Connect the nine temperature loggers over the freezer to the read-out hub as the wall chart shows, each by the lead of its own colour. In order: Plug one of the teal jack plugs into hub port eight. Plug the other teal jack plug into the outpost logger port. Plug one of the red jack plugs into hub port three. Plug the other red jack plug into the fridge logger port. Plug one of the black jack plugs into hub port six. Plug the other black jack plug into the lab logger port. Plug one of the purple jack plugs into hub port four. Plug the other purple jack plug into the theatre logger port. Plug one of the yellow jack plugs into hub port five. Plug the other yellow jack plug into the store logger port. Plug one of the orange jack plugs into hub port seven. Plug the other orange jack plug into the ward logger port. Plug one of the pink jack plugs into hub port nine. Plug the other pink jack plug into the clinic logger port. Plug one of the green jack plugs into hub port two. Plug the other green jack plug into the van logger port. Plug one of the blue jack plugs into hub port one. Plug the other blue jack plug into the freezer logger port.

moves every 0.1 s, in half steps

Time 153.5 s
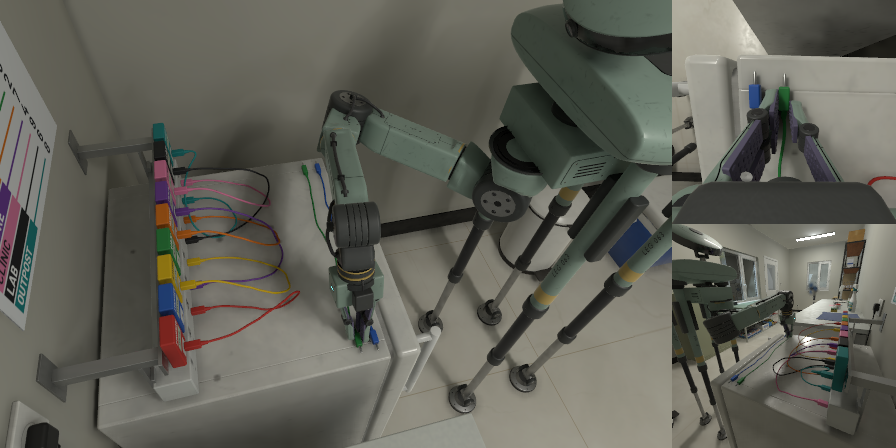C551 R518697346507597475404500474011e514657449

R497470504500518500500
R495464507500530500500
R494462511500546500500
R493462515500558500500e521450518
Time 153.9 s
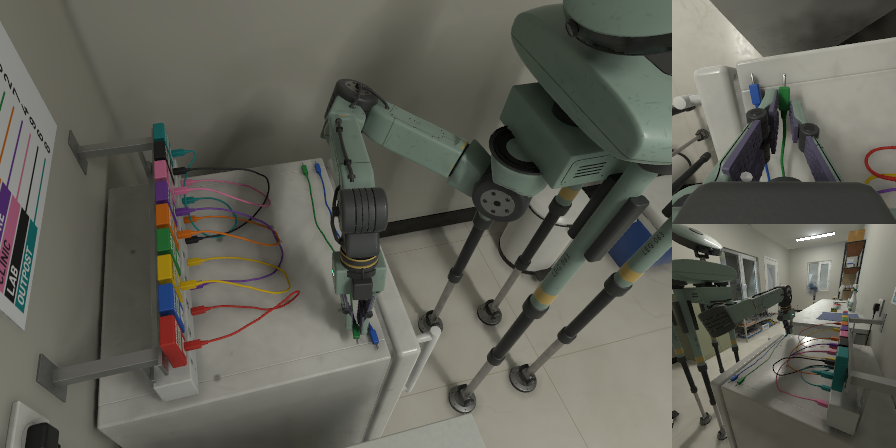C551 R517690347501597474400500495012e516650451

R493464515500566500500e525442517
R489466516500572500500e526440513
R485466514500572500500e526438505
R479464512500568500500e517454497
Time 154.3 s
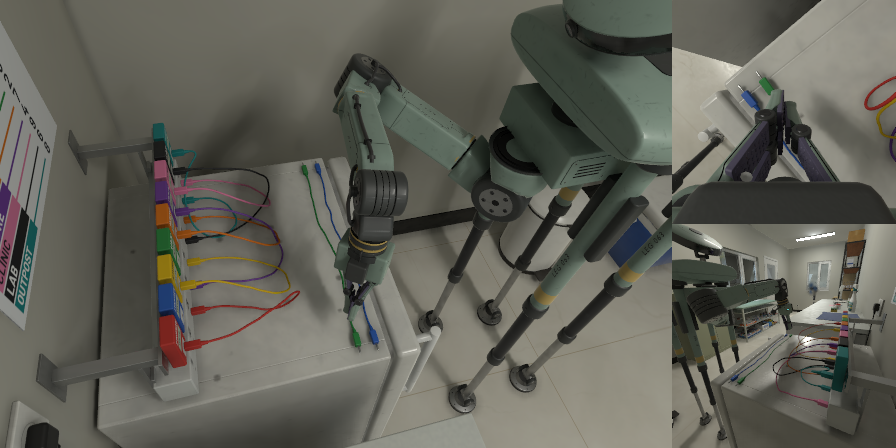C551 R515682351488597477411500546000e521637454

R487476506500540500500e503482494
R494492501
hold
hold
